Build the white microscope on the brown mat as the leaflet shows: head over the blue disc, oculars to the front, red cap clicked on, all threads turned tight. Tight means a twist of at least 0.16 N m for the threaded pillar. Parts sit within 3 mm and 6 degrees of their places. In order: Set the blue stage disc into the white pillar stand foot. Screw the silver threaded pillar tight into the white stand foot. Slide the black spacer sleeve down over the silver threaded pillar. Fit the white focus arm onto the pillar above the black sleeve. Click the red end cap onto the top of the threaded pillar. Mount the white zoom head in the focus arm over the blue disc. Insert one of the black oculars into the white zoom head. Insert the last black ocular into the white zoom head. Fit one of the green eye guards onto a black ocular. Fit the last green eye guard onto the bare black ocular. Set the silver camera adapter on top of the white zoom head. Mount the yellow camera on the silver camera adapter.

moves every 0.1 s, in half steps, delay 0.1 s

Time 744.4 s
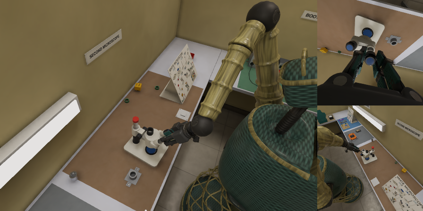C546 R527692378451583527452499412028e607567439

hold
hold
R492510503
R485520509502500500500
R485522509
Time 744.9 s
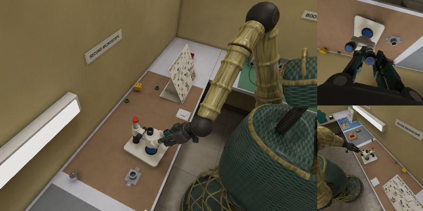C546 R525694379451583527452500412028e606567439

R489518504
R492514503
R493512505
R491514506
R491516506e484510501
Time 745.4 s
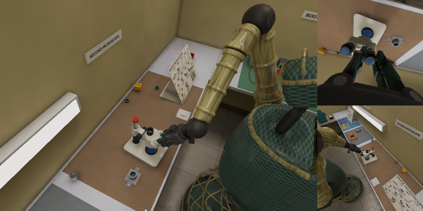C546 R523698381451583527452500412028e602569437

R492514503
R494510503
R496504503
hold
R500500500
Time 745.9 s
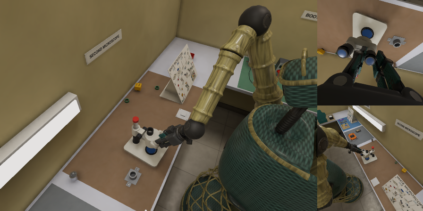C546 R521701382451583527452500412028e600570438

hold
R500500500500500500514
hold
hold
hold
